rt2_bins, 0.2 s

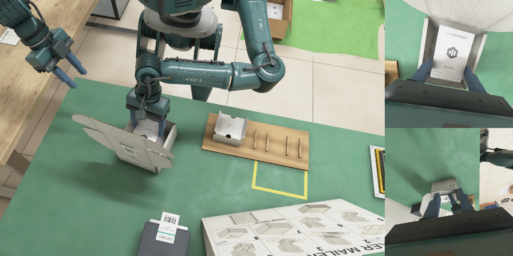R 443 -156 214, 5 42 -90, -99 12 0, 40. L 485 47 93, 25 -3 -97, -13 -99 0, 73. Base. Camera 849 246 829, -47 -9 -88, -23 97 3

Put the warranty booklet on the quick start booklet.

0 128 128 128 128 128 128 162 128 128 101 128 128 128 92 128 128 128
